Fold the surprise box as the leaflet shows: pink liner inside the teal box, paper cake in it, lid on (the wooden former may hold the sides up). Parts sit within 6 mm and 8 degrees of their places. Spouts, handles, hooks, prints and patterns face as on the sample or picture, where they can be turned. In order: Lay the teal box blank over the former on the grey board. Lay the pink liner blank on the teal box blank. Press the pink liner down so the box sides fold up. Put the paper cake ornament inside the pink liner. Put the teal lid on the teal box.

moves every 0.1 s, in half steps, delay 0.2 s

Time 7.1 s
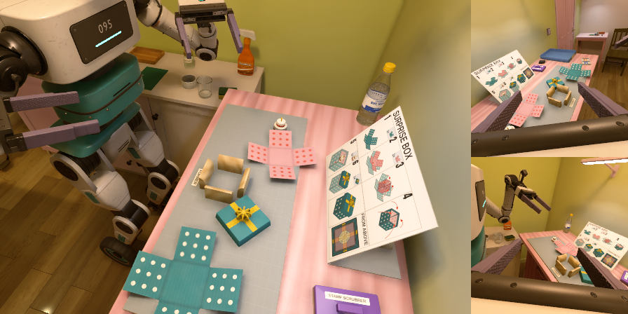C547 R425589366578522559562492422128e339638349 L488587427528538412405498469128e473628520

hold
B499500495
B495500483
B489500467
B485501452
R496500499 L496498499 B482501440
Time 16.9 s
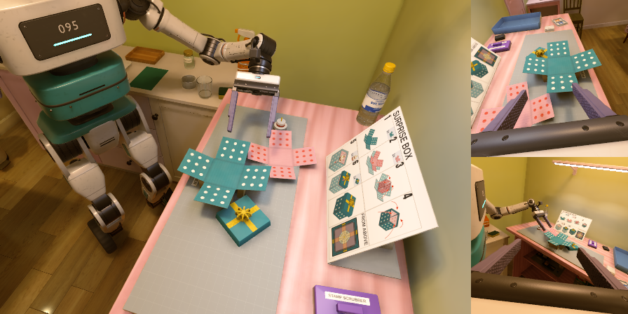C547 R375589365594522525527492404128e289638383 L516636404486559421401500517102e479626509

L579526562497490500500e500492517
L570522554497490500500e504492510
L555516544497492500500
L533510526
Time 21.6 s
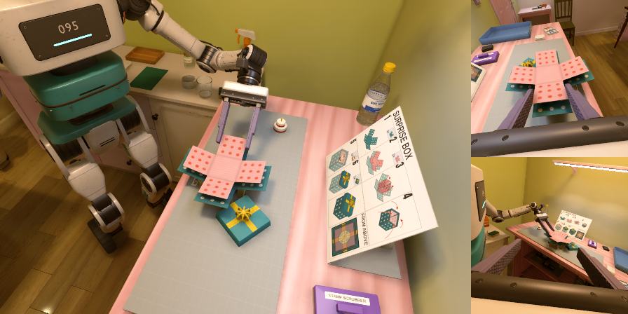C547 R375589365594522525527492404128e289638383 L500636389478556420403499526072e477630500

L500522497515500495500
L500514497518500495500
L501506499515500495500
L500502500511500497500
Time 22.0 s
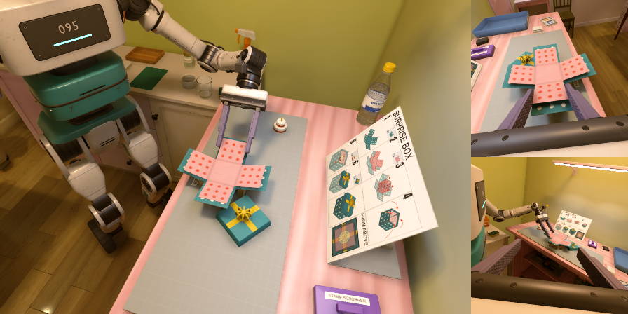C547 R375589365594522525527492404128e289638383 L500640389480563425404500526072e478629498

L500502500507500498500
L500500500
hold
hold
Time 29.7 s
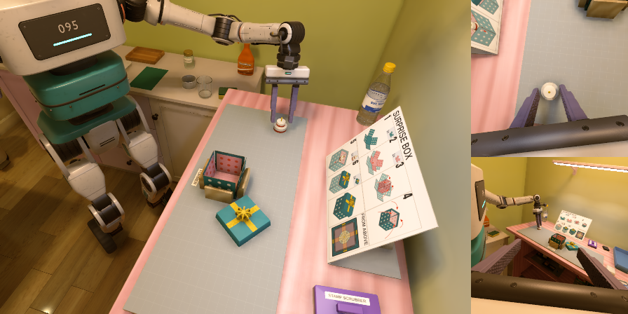C547 R375589365594522525527492404128e289638383 L540649431500595469400500500046e491606504

hold
L499500501500500500480
hold
hold
hold
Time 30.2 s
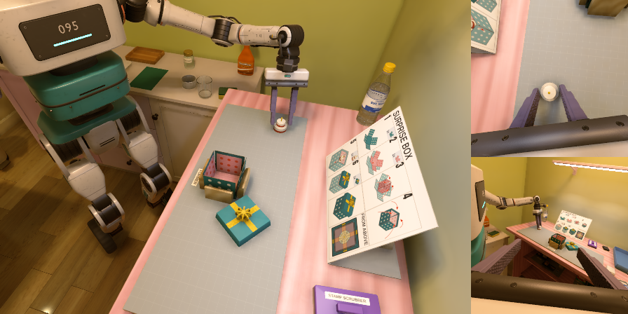C547 R375589365594522525527492404128e289638383 L540650431500595469400500500046e491606504

hold
hold
L500482500
L500452500
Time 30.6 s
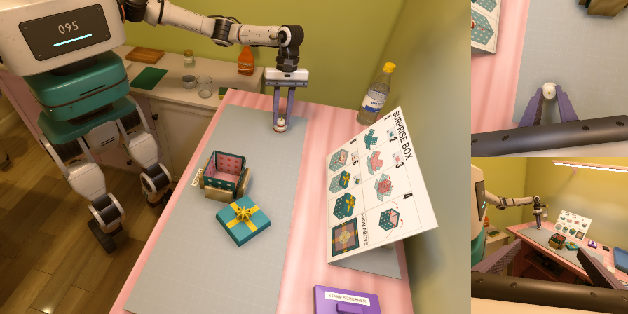C547 R375589365594522525527492404128e289638383 L540650431500595469400500500028e491606504

L499422496
L494404492
L481414473
L459444444
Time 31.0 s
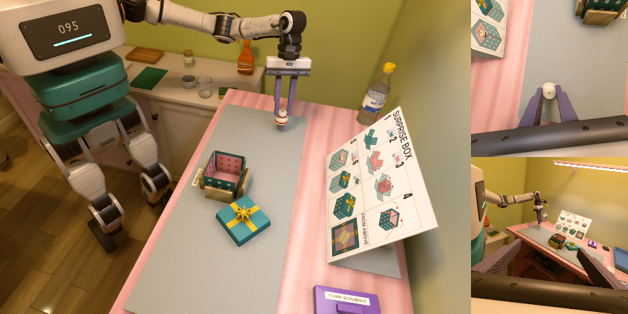C547 R375589365594522525527492404128e289638383 L540635430500595469400500500028e493600502

L443474423e505490460
L436492416
L436500416
L436502413
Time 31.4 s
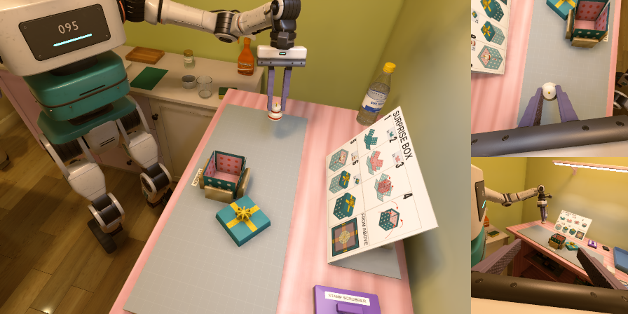C547 R375589365594522525527492404128e289638383 L529627415500595470400500500028e494598493

L436500413
L435500415
L435500415
L436500413
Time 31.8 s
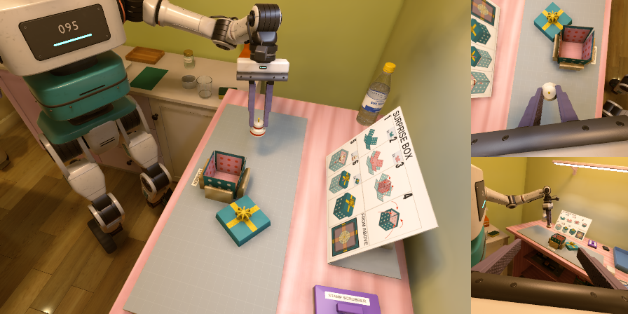C547 R375589365594522525527492404128e289638383 L515627396500595470400500500028e493599479

L438502415
L436504416
L448512430e475506442
L465526453
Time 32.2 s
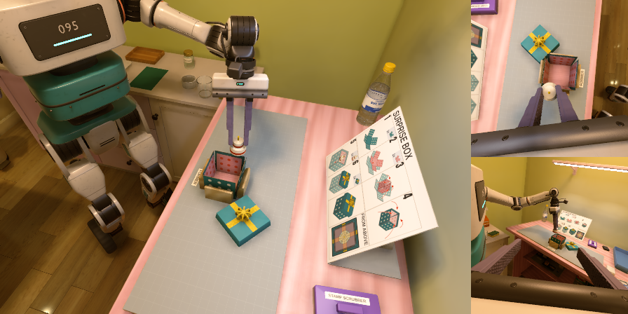C547 R375589365594522525527492404128e289638383 L501628378500595470400500500028e489598464

L483530478
L494514492
hold
L500500500
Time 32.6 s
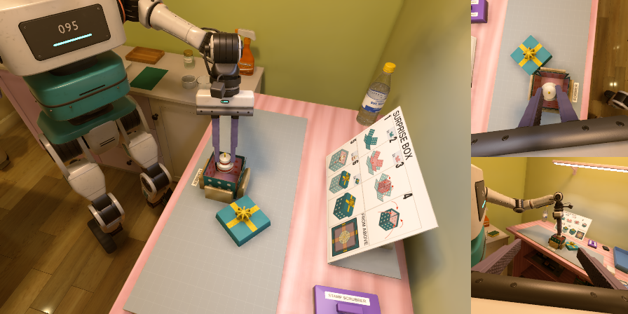C547 R375589365594522525527492404128e289638383 L496632371500595470400500500028e486600459

hold
hold
L501500501
hold
L501500501
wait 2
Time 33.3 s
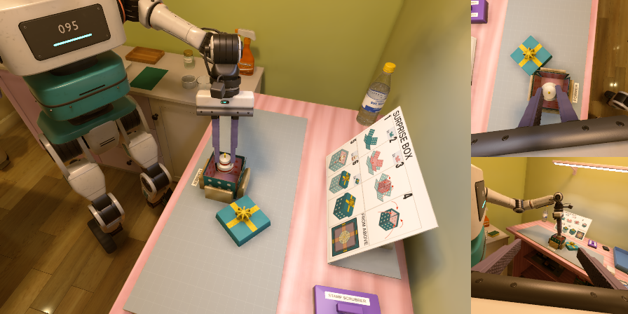C547 R375589365594522525527492404128e289638383 L496632371500595469400500500028e486600459

hold
L500526500
L500554500
L500568500
L499564499
L499550499
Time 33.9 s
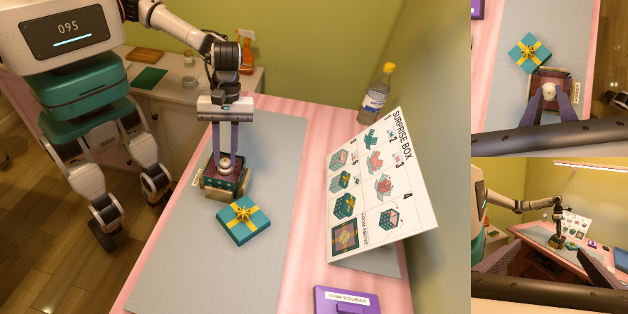C547 R375589365594522525527492404128e289638383 L496640371500595469400500500028e485604461

L500532500
L500516500
L500504500
hold
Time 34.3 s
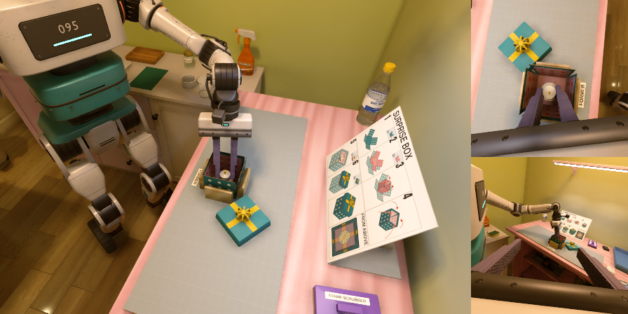C547 R375589365594522525527492404128e289638383 L496649371500595469400500500028e485608463

hold
L500500500500500500510
hold
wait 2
L501482499496498499500
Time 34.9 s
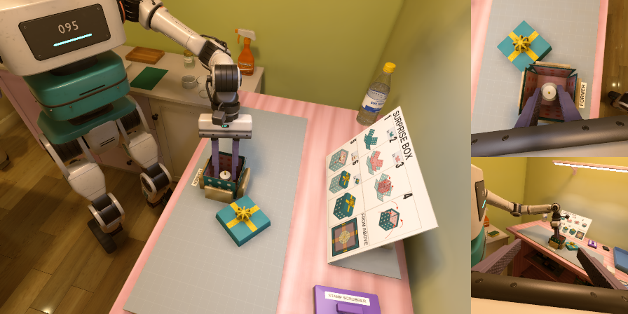C547 R375589365594522525527492404128e289638383 L496649371500595469400500500038e485608463

L501448496489494500500
L505424486479490499500
L509418470472486498500e506496511
L517438450469484498500e497506500
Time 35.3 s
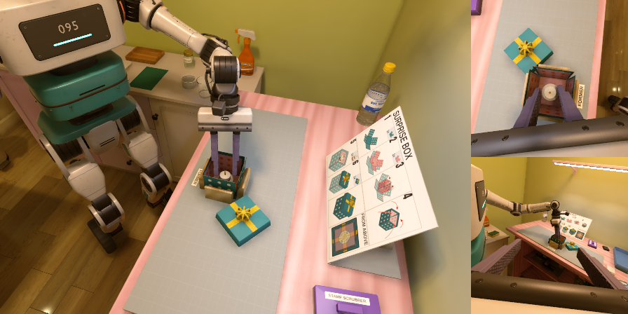C547 R375589365594522525527492404128e289638383 L496640370502592461400500496038e486606465

L527472432466484498500
L535504417465484496500
L539528407466484495500
L537536413470484493500
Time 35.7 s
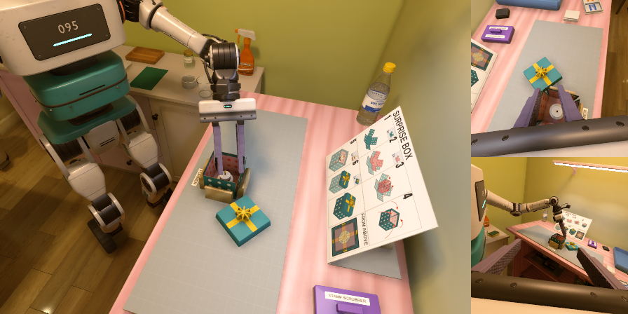C547 R375589365594522525527492404128e289638383 L502632356510580440401500484038e485609464

L528534430476488493500
L518520456483492495500
L507510481
hold
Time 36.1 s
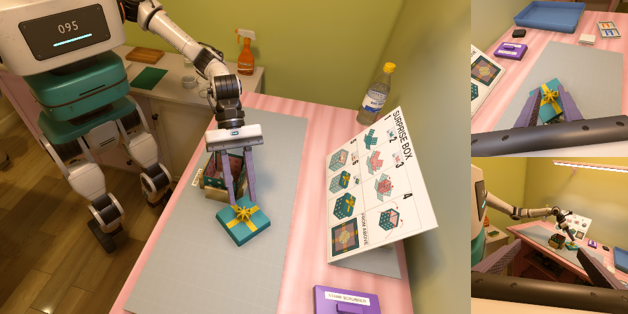C547 R375589365594522525527492404128e289638383 L508638342517569429403500476038e481613460

hold
L503522500500500500522
L503542500
L501548499
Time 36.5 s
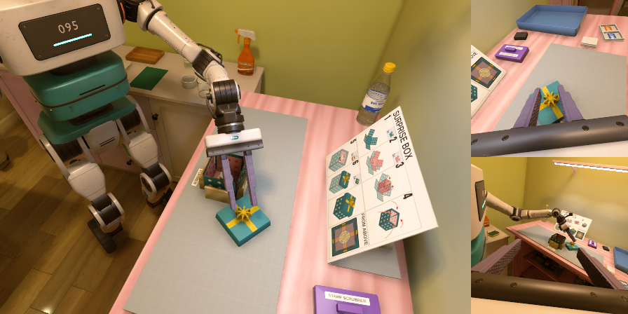C547 R375589365594522525527492404128e289638383 L508639340519567428403500475038e480615459

L500538500
L500528500
hold
hold
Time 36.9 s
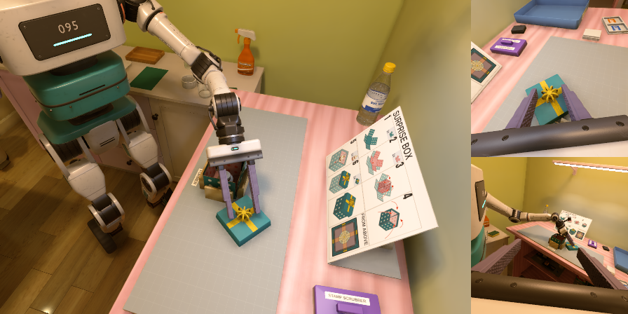C547 R375589365594522525527492404128e289638383 L509648340519567428403500475060e478618460

hold
hold
L500498500500500500475
hold
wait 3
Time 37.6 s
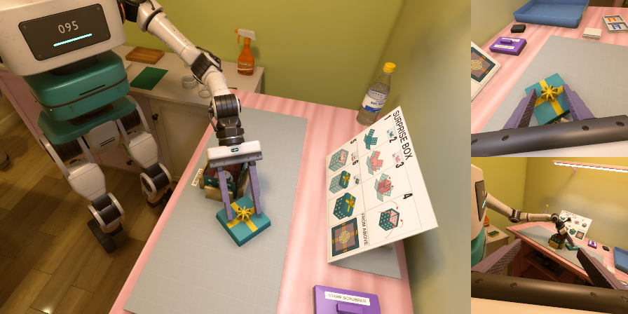C547 R375589365594522525527492404128e289638383 L508648340519567428403500475060e478618460

hold
hold
hold
hold
hold
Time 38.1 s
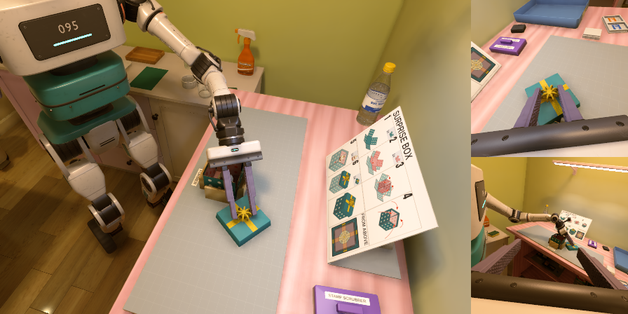C547 R375589365594522525527492404128e289638383 L508648340519567428403500475037e478618460

L499486499501506499497
L496462499501518499500
L494438500504528499500
L493422502506534500500
L492418503506538500500
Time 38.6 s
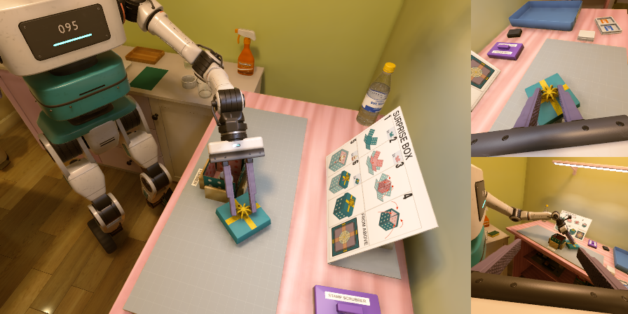C547 R375589365594522525527492404128e289638383 L508643340513568427401501483037e479616460

L489424509506538497500
L483440520506538497500
L475460537504538499500
L471482556503538497500e512500520
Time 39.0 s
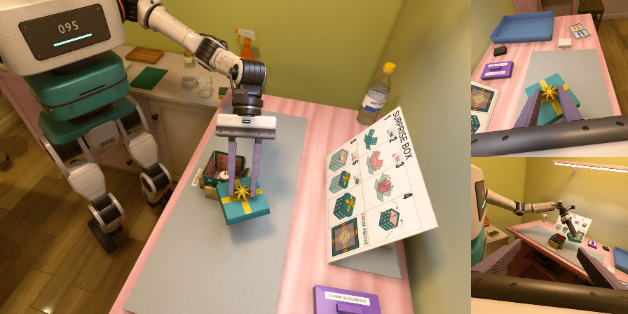C547 R375589365594522525527492404128e289638383 L505625343491571430401503515037e484601455

L466498567504540496500
L463508573504540496500
L463508576504538496500
L467508569506534497500
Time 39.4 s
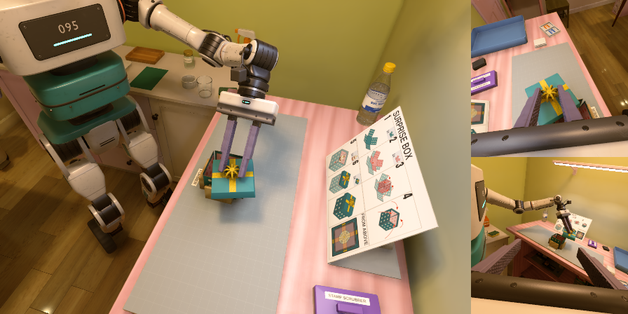C547 R375589365594522525527492404128e289638383 L498623356474573437410505543037e487602462

L474508556504528499500
L482508536501518499500
L493504516
hold
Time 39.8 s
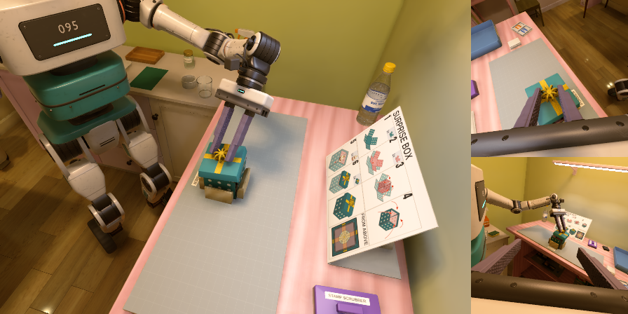C547 R375589365594522525527492404128e289638383 L493624368464575445420505560037e488603467

hold
hold
hold
L499500499
hold
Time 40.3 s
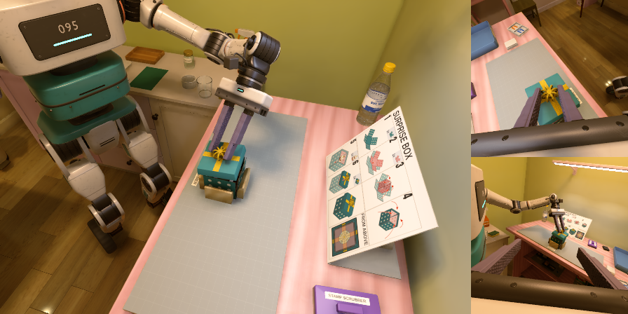C547 R375589365594522525527492404128e289638383 L492624369463575445421506561037e488604468

hold
hold
L503510500
L506518503501500501500
L509518505
